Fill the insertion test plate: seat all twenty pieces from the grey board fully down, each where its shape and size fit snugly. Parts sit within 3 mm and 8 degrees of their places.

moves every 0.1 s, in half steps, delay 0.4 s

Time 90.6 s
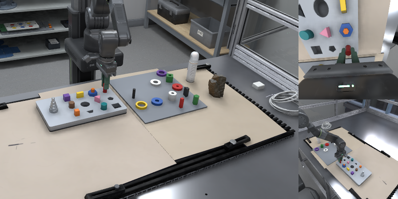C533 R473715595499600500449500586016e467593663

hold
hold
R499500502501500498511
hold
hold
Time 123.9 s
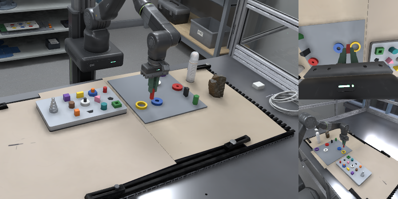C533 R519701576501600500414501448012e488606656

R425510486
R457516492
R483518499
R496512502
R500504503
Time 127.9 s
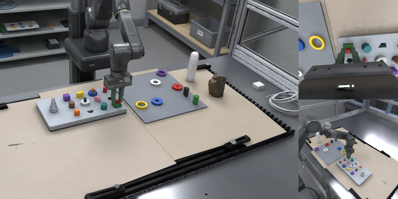C533 R489715570501600500415501448022e476608648

R583474544500504500500
R606478558500504500500
R616486564500504500500
R619490564500504500500
R619494564500504500500
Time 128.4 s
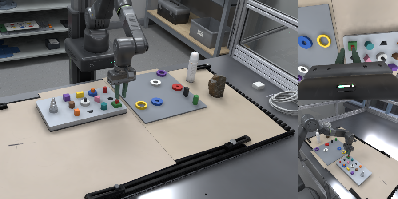C533 R497709574501600500414501449032e479604654

R619496564500506500500
R619498564
R619500564500504500500
R617504563500504500500
R611508560501504498500
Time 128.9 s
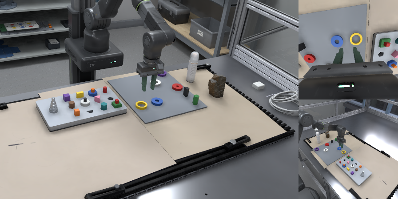C533 R528706590500600500412500452032e494603664

R597512553500504497500
R576516543
R548516527500502500500
R525514513
R509508505
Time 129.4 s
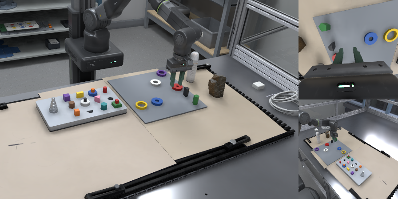C533 R559707606500600500410500456032e508608672

hold
hold
hold
hold
hold
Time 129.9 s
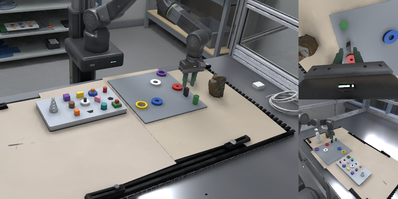C533 R569711611500600500410500457032e513611673

R496498499
hold
R494498500
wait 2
R498512499
R500526500
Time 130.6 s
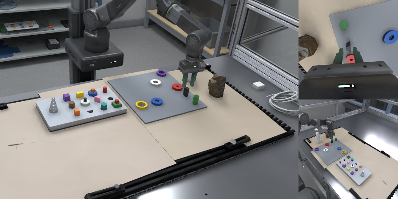C533 R569711611500600500410500457032e513611673

R499530502
R499524502500502497468
R497514500
R497506500500500500500
hold
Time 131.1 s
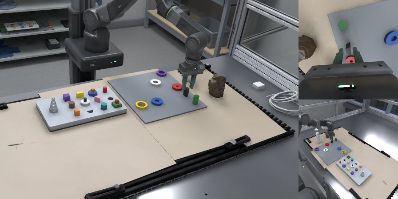C533 R569716611500600500410500457032e514613672

hold
R497500500
hold
hold
hold
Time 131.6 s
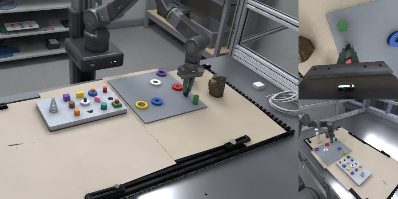C533 R569718611500600500410500457015e515614671

R496488499
R488476495500504500500
R461466481500516500500
R430466465500526500500
R404466450500536500500
R387470441500544500500
R381474436500548500500
R380478435500548500500
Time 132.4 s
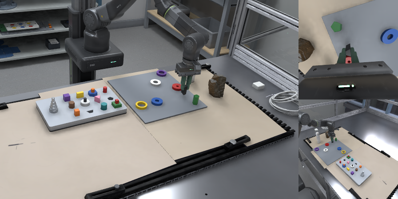C533 R561712607500600500406500467015e509610670

R380480438500546500500
R380482438499546502500
R380484438499548502500
R380486435500548500500
R380488435500548500500
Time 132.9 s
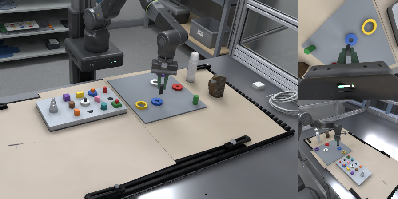C533 R530706590501600500400501509015e493603663

R378492436499548502500
R381494436499548502500
R380498438500548500500
R383504437500546500500
R389510440499544502500
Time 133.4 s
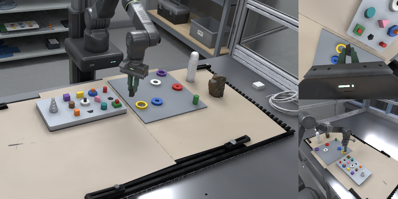C533 R498703573501600500414501551015e478603654

R405520451499538502500
R427528462499528502500
R460530479499516502500
R487526494
R499512502
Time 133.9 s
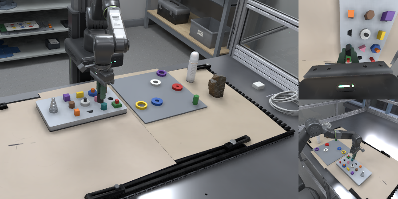C533 R468705556501600500442500581015e465611642

hold
R500498503
hold
hold
hold
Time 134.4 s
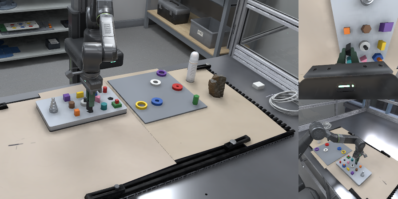C533 R463711553500600500448500585015e463614639

R502498504
R505498504
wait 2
R500498503
hold
R500500503
R500506503
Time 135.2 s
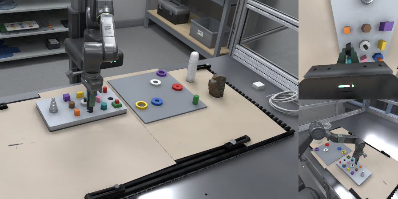C533 R464711554500600500448500585015e463614639

R500510503
R500510503
R500506503
R500506503
R500508503
R500514503
R500518503
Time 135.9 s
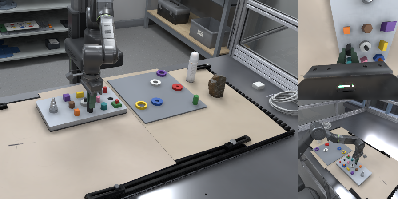C533 R463713554500600500448500585015e463615638

R500518503
R500512503
R500506503
hold
hold
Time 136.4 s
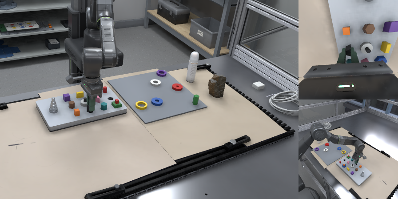C533 R463717554500600500448500585015e464616637

R500498503500502500510
hold
R500498503500500500500
hold
hold
hold
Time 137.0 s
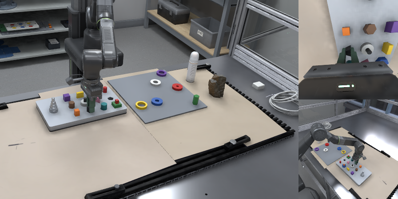C533 R463718554500600500449500586015e464617637

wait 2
R502484501
R503470503
R513464506
R531468513500500500516
R563472524
R594478538
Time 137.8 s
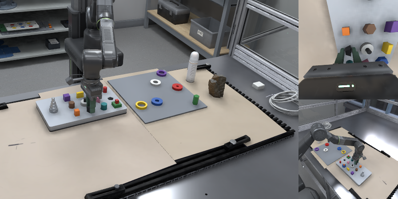C533 R464716554500600500448500586025e463616638

R613480543
R619484545500502500500
R622488545
R623490546
R620492547
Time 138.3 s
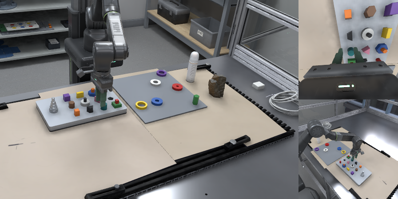C533 R479709559500600500448500586041e472610644

R620494547
R622496545501502498500
R622496545
R622496545
R622498545
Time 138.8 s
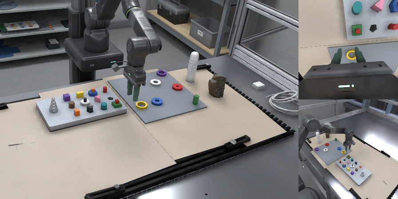C533 R512707571500600500449500586041e487609652

R620500544
R619502545498502499500
R617504544
R611506542
R595510536
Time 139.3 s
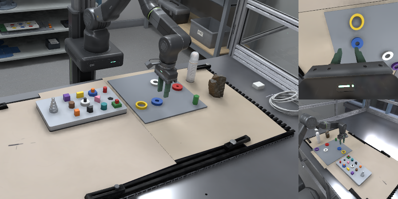C533 R544707583500600500450500587041e503615658

R575512529
R547512519
R525512511
R507506504
hold
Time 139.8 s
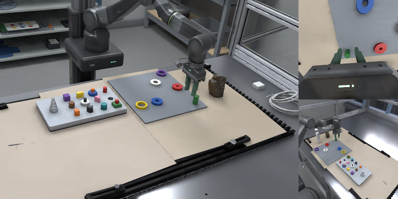C533 R574709593500600500451500587041e518625663

R497498500
hold
hold
hold
R496498499
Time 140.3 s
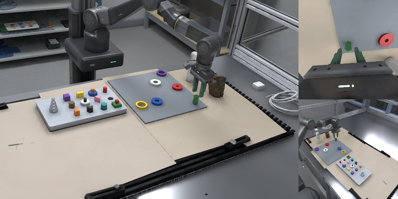C533 R579711595500600500451501587041e520628663

R493498499
hold
R497498500
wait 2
R497512500502502501500
R497526500
R499532502
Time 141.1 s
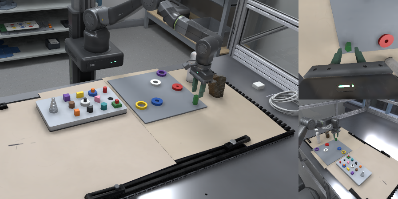C533 R578711595500600500451501587041e520628663

R497524503500500500460
R497514503
R497506500
R497502500
hold
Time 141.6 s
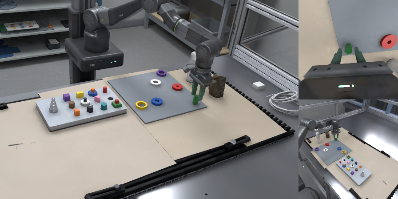C533 R579716595499600500451499587041e521630662

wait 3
R494490500
R488478498
R461468496500496500500
R430468493500492500500
R398470487501490498500
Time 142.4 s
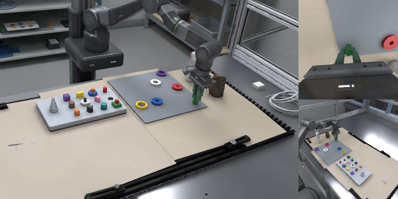C533 R578718595499600500451499587023e521631662

R379474485500488500500
R372478484500488500500
R371482485500486500500
R370484484500486500500
R371486482499488502500
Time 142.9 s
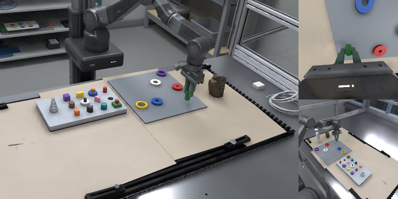C533 R562711593500600501446499584023e509616662

R372488484500488503500
R371492485502486501500
R370494484500486500500
R371496482499488502500
R377498485499488502500
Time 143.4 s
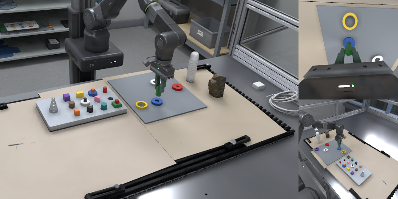C533 R528707588500600500437500577023e491603662

R385504487502488501500
R407508489500490500500
R431514492499494502500
R461516496499496502500
R484518500
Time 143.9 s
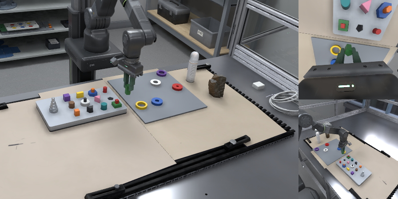C533 R494706584500600500427500569023e475597659

R497510503
R500502503
hold
hold
hold
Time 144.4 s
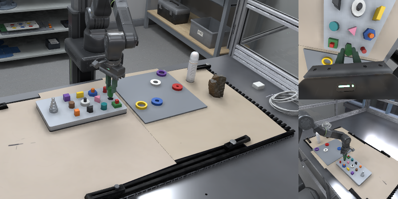C533 R481711582499600500424499565023e471598657

hold
R503498503
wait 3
R499504502
R499510502
R500512503
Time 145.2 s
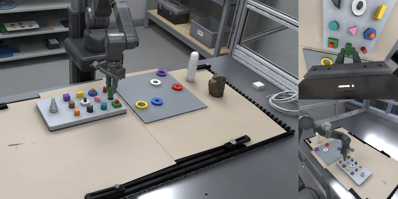C533 R482711582499600500424500565023e471598657

R500508503
R500506503
R499508502
R499514502
R499520502
R500518503
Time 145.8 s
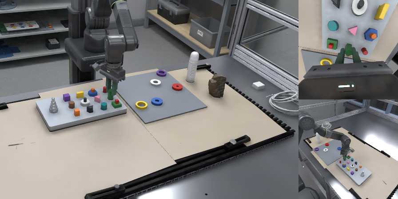C533 R482713582499600500424500565023e471599656

R500514503499500502500
R500508503
hold
hold
R499500502500500500510
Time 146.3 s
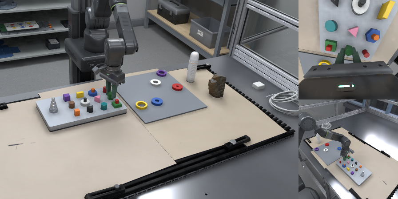C533 R482717582499600500424500565023e472601654

hold
hold
hold
hold
hold
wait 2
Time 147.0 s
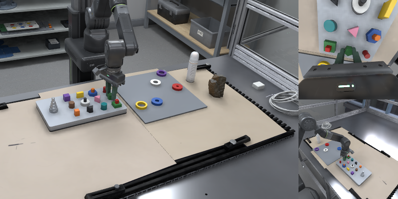C533 R481718582499600500424499565033e472601654

R502484501
R503470500500500500535
R514460502
R531462500
R566474496500498500500
R596490492
R611506492501498498500
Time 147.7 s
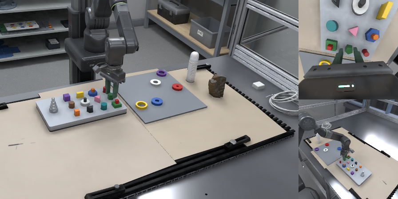C533 R483713582499600500424499565033e472599656

R607516494500496497500
R588524495
R565528497
R538526498
R517520499
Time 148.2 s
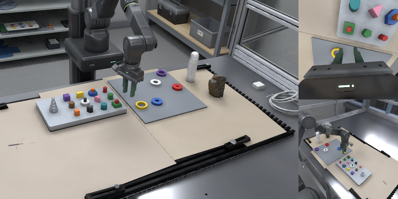C533 R506712580499600500423499564048e484604655

R504510501
hold
hold
hold
hold
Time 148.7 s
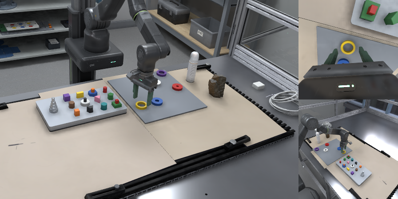C533 R516718579500600500423500563068e490610653

hold
hold
R497498500
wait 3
R500510503500498500500
R500520503
R500524503
R499520502500500500460
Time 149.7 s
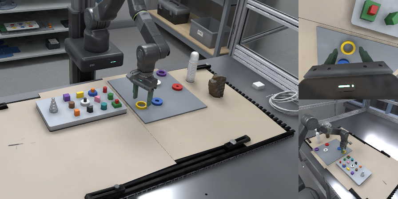C533 R516718579500600500423500563068e489610653

R499512502498500499460
R499506502498500499460
R499500502500500500460
R499500502500500500490
R499500502500500500490
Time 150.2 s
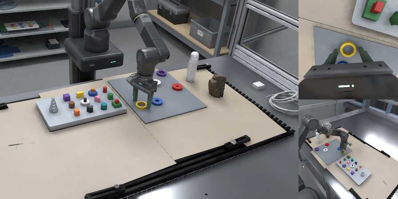C533 R516723579500600500422500563068e490612651

R499500502500500500490
hold
hold
hold
hold
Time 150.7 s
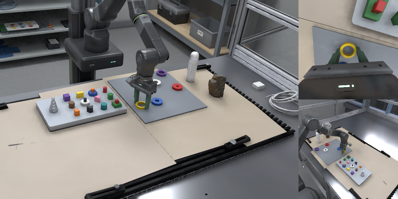C533 R516723579500600500422500563051e490612651

R497486500
R490468499
R464448490
R432440479
R404444468
R391452465
R385460463
R383462462
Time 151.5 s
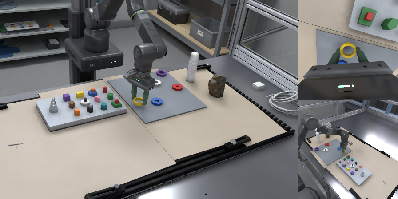C533 R509714577500600500422500563051e485607653

R383468462
R382472463
R382476463500502500500
R380478462
R382480460
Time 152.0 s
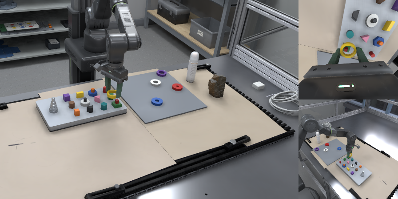C533 R478704566501600500422501563051e469604649

R383482462
R386488464499500502500
R395492466
R415500473
R437508481
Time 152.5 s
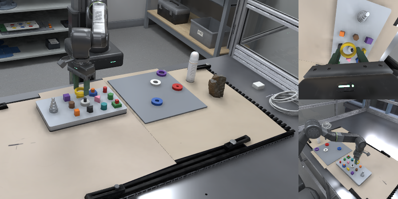C533 R447698556501600500423501563051e454608643

R465514492
R488516498
R499508502
R500502503
hold
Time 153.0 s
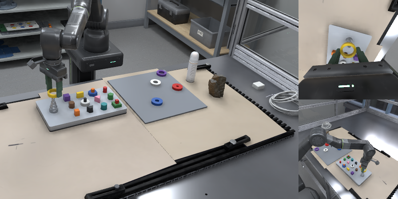C533 R426700549501600500423501563051e444615636

hold
hold
hold
R503496503
R505496504
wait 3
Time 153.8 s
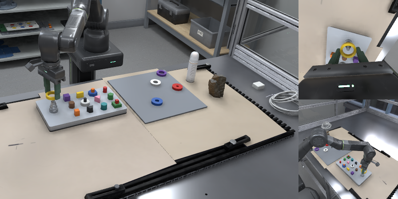C533 R426701549500600500423501563051e444615636

R499514504
R499530504
R500536503499500502500
R502534501
R500536503
R500536503
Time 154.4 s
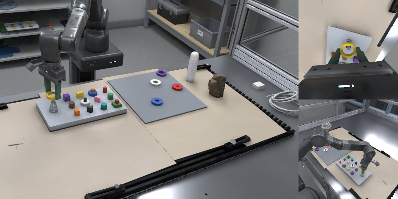C533 R426703549500600500423500563051e444616636

R500526503
R500518503
R500512503
R500508503
R502506501
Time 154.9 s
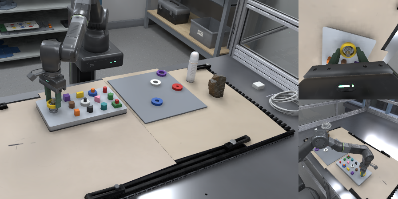C533 R426713549500600499423500563051e445619633

R502506501
R500510503
R500516503
R500510503
hold
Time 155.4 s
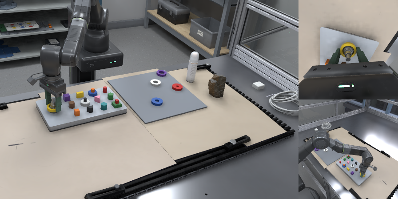C533 R426716549500600499423500563051e445620632

hold
R502500501500500500510
hold
hold
R500500503
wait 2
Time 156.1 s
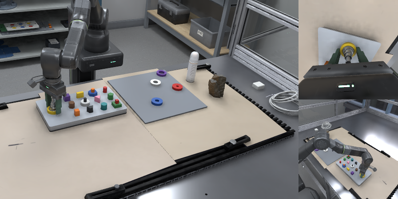C533 R426719549500600499423500563051e445621632

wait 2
R500480503
R500462503
R502442501
R503436505500500500507
R514448514
